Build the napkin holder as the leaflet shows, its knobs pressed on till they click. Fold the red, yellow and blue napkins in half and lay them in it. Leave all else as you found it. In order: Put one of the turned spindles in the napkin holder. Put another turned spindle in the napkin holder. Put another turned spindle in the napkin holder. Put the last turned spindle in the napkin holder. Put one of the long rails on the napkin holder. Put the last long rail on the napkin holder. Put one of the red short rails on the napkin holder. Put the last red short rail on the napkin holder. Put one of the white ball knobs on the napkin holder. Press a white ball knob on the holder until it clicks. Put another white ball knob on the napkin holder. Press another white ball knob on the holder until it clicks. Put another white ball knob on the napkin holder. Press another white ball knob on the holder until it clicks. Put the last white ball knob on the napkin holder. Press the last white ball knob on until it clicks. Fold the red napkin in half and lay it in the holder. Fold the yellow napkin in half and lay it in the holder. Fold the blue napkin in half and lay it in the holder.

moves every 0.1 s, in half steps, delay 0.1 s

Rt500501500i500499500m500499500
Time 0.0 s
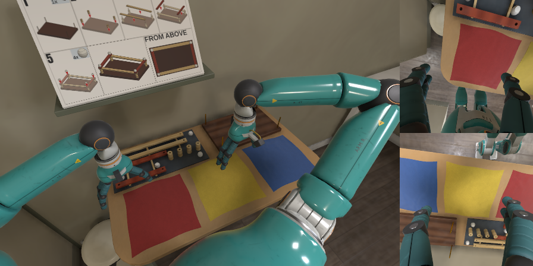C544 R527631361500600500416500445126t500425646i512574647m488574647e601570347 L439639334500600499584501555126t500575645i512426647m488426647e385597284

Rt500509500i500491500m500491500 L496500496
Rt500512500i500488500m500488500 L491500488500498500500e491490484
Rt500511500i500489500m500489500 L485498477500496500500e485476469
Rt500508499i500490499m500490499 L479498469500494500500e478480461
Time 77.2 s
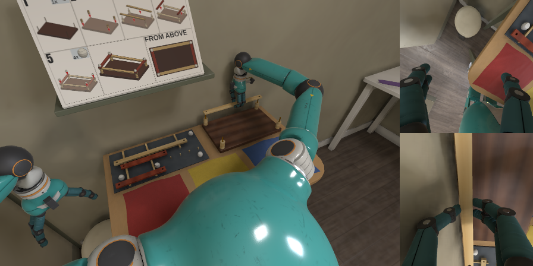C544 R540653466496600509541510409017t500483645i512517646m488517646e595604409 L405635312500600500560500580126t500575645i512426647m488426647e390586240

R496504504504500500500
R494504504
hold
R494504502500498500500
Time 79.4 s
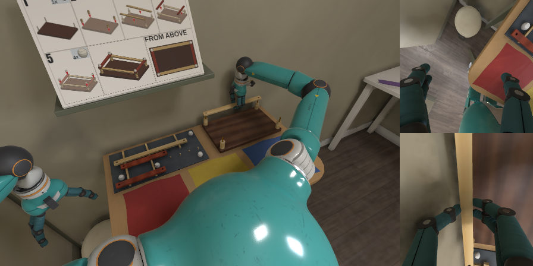C544 R539655466493598518540519411017t500483646i512517647m488517646e600603407 L405635313500600500560500580126t500575645i512426647m488426647e390586240

R500508500
R500506500
R500506500
hold
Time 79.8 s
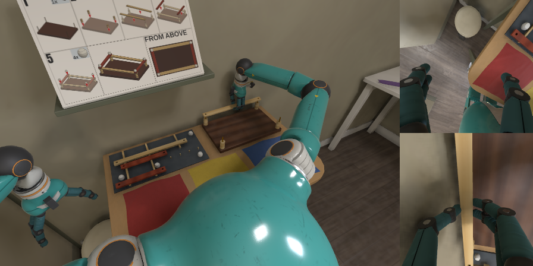C544 R539657466493598518540519411017t500483646i512517647m488517646e600604407 L405635313500600500560500580126t500575645i512426647m488426647e390586240

hold
hold
R500502500
R500506500
R500510500
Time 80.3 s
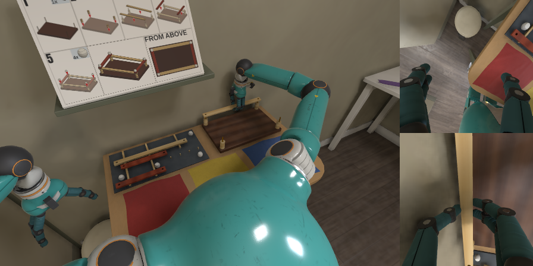C544 R539658466493598518540519411017t500483646i512517647m488517646e600604407 L405635313500600500560500580126t500575645i512426647m488426647e390586240

R500510500
R500510500
R500512498
R500510498
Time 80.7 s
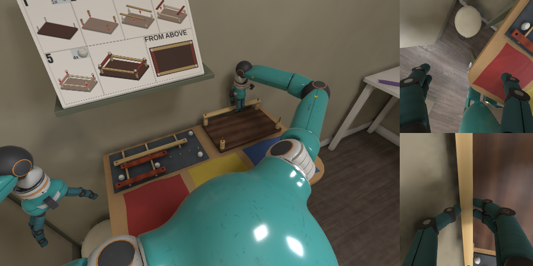C544 R539660466493598518540519411017t500483646i512517647m488517646e600605407 L405635313500600500560500580126t500575645i512426647m488426647e390586240

R500506500
R500504500
hold
hold
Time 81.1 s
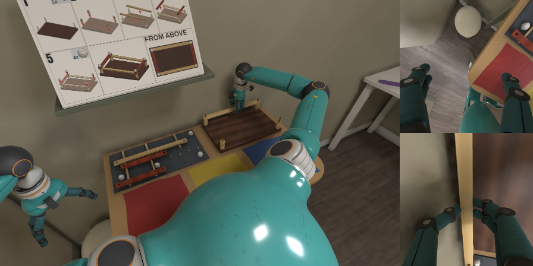C544 R539662466493598518540519411017t500483646i512517647m488517646e600605407 L405635313500600500560500580126t500575645i512426647m488426647e390586240

R500500500504500500500t500511496i500490497m500491497
R500500500506500502500t500504499i500497499m500497499
R502500498506498504500t500499500i500501500m500501500
R502500498506498504500t500498500i500502500m500502500
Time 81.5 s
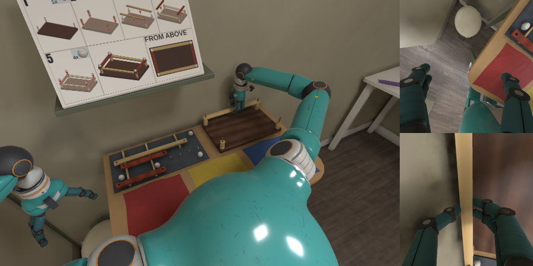C544 R539662466492598520540521411017t500483646i512517647m488517646e601605406 L405635313500600500560500580126t500575645i512426647m488426647e390586240

R500502500506500502500t500497500i500503500m500503500
R500500500504500502500t500497499i500504500m500504500
R500500500502500502500i500503500
Ri500501500m500501500
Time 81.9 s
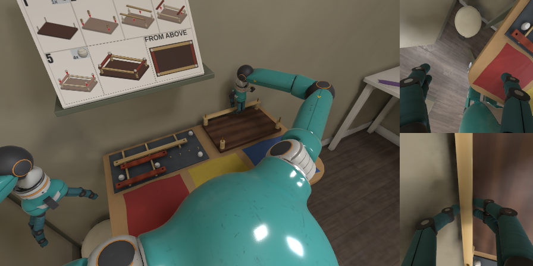C544 R539662466490597524540526412025t500479646i512521647m488521646e603603405 L405635313500600500560500580126t500575645i512426647m488426647e390586240

Rt500499500
hold
hold
R500490498
R502482494
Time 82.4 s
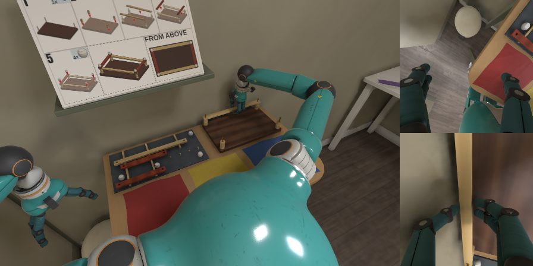C544 R539662466490597524540526412027t500478645i512522647m488521646e603603405 L405635313500600500560500580126t500575645i512426647m488426647e390586240

R502478492
R502480492
R499484486498500500500
R497490478496500498500
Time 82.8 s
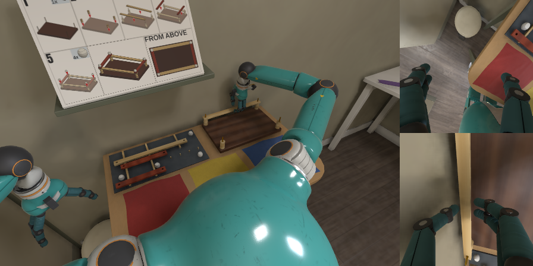C544 R540657464490597524540526412027t500478645i512522647m488521646e604601403 L405635313500600500560500580126t500575645i512426647m488426647e390586240

R492498462492500496500
R490506450488502497500
R485512439484502495500
R479514433484500493500
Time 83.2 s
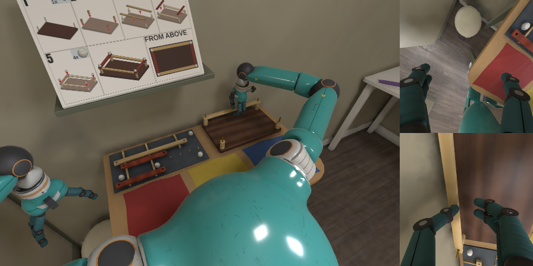C544 R538657455493598518540519410027t500478645i512522647m488521646e605601403 L405635313500600500560500580126t500575645i512426647m488426647e390586240

R463512438486500495500
R447512446490500496500
R432512451492500496500e459522532
R424510456492500496500e444526537
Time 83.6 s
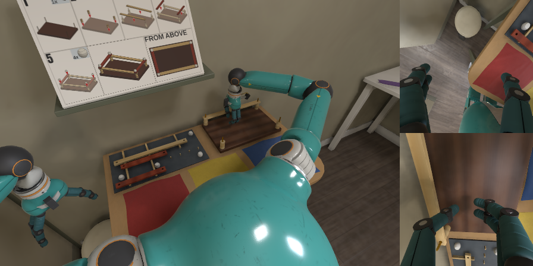C544 R528661440497600508541508409027t500478645i512522647m488521646e599604408 L405635313500600500560500580126t500575645i512426647m488426647e390586240

R420508460492500498500e442528535
R420510458494500498500e436528533
R420510458494500498500
R420510458494500498500
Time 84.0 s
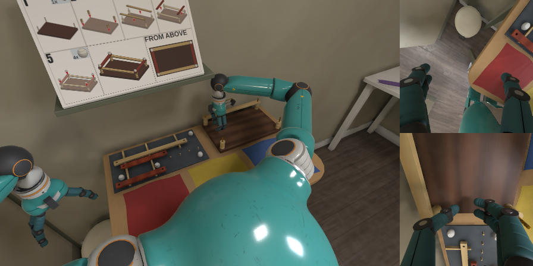C544 R513662432499600503541504409027t500478645i512522647m488521646e588609413 L405635313500600499560500580126t500575645i512426647m488426647e390586240

R418508464496500498500
R416508468496500498500
R415508472
R415506476
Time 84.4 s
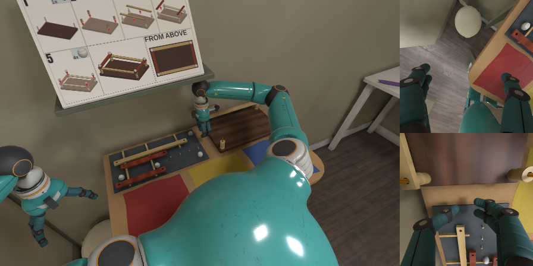C544 R493664423500600500541499409027t500478645i512522647m488521646e566616419 L405635313500600500560500580126t500575645i512426647m488426647e390586240

R413506478
R415506478
R421504480
R431504481
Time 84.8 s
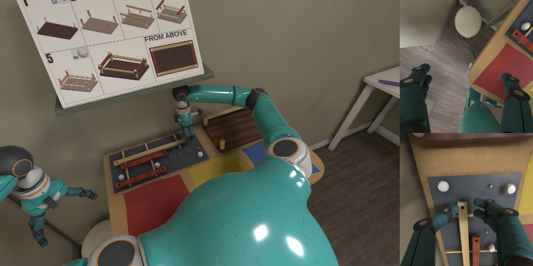C544 R476665419501600499541499409027t500478645i512522647m488521646e552618419 L405635313500600500560500580126t500575645i512426647m488426647e390586240

R443506485
R451508488502500502500
R455510488
R459510488
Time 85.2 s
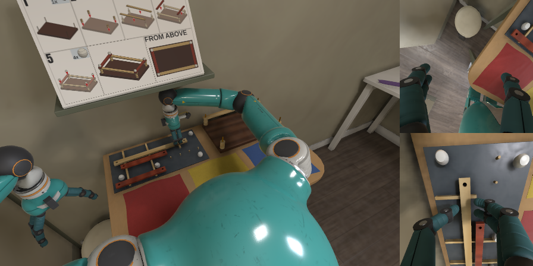C544 R464667416500600500541500409027t500478645i512522647m488521646e539619418 L405635313500600500560500580126t500575645i512426647m488426647e390586240

R467508490
R478506493
R488504497
hold
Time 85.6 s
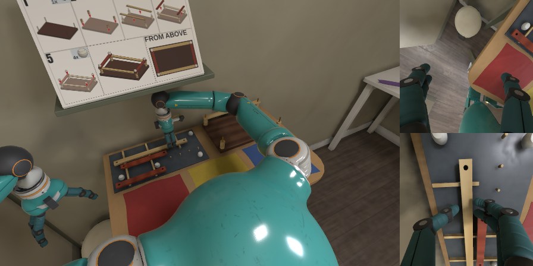C544 R458668414500600500541500409027t500478645i512522647m488521646e532620416 L405635313500600500560500580126t500575645i512426647m488426647e390586240

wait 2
R500502498
R500506498
R500512498
R500514498
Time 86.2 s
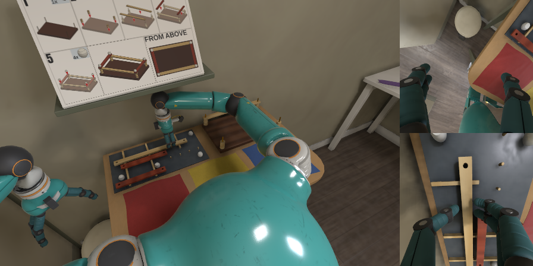C544 R458669413500600500541500409027t500478645i512522647m488521646e532620416 L405635313500600500560500580126t500575645i512426647m488426647e390586240

R500514498
R500514500
R500512500
R500508500
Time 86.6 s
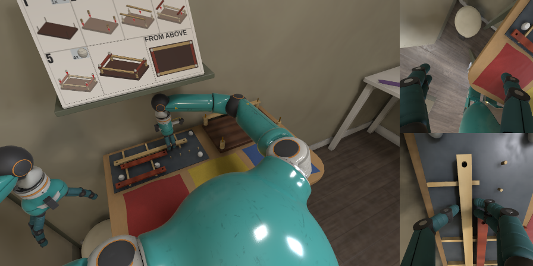C544 R458672413500600500541500409027t500478645i512522647m488521646e532622415 L405635313500600500560500580126t500575645i512426647m488426647e390586240

R500504500
hold
hold
Rt500504500i500496500m500496500
Rt500505500i500495500m500495500
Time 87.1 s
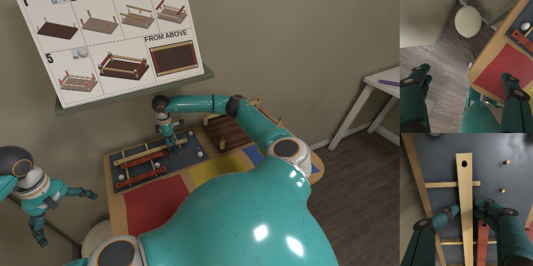C544 R458673413500600500541500409026t500478645i512522647m488521646e532622415 L405635313500600500560500580126t500575645i512426647m488426647e390586240

Rt500505500i500495500
Rt500505500i500495500m500495500
Rt500504499i500496499m500497499
Rt500513494i500490496m500490496
Rt500521490i500484493m500484493
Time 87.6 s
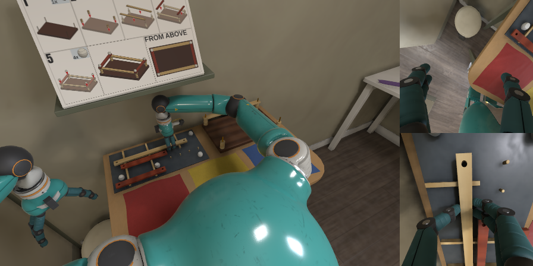C544 R458673413500600500541500409018t500482646i512517647m488517647e532622415 L405635313500600500560500580126t500575645i512426647m488426647e390586240

Rt500523489i500482493m500483493
Ri500482492m500482493
hold
Ri500482493
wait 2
R500494500
R500488500
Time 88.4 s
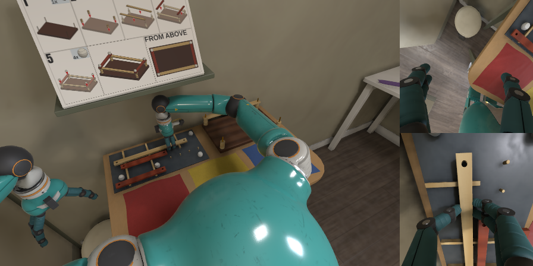C544 R458673413500600500541500409016t500483645i512517646m488516646e532622415 L405635313500600500560500580126t500575645i512426647m488426647e390586240

R500482500
R500478500
R502478500
R504480500
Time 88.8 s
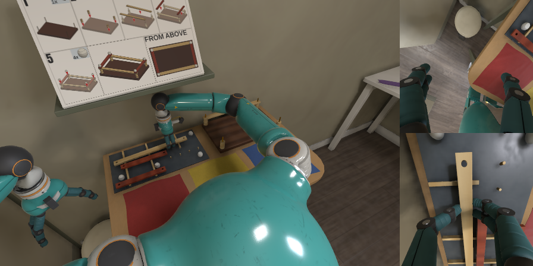C544 R458670413500600500541500409016t500483645i512517646m488516646e532620416 L405635313500600500560500580126t500575645i512426647m488426647e390586240

R508482500
R514482499
R522484497
R530486497
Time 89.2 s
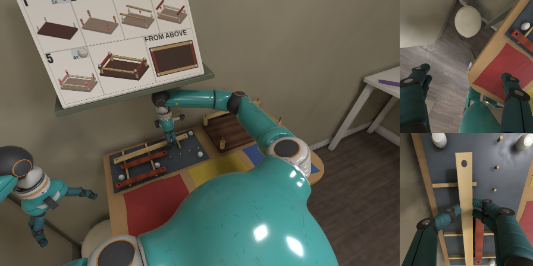C544 R460666413500600500541500409016t500483645i512517646m488516646e534619416 L405635313500600500560500580126t500575645i512426647m488426647e390586240

R530490497
R528492497
R520494497
R514496499
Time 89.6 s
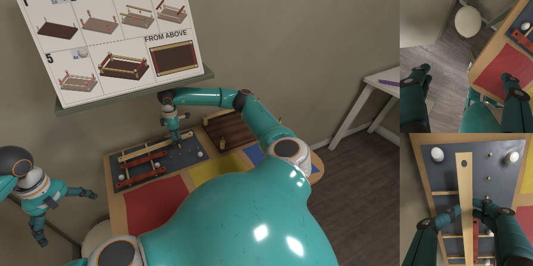C544 R466663412500600500541500409016t500483645i512517646m488516646e540617418 L405635313500600500560500580126t500575645i512426647m488426647e390586240

hold
hold
hold
R506500502
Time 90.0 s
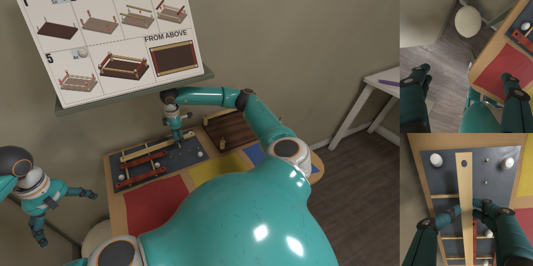C544 R468663412500600500541500409016t500483645i512517646m488516646e541617418 L405635313500600500560500580126t500575645i512426647m488426647e390586240

R514500505
R522498509498500500500
R529498511
R537500514
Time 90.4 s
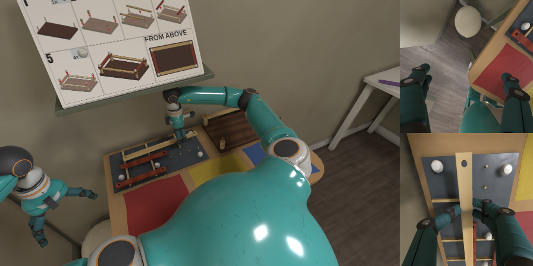C544 R471662414500600500541500409016t500483645i512517646m488516646e544617419 L405635313500600500560500580126t500575645i512426647m488426647e390586240

R545500518498500500500
R553498521
R559498523498502500500
R569500527e572488499
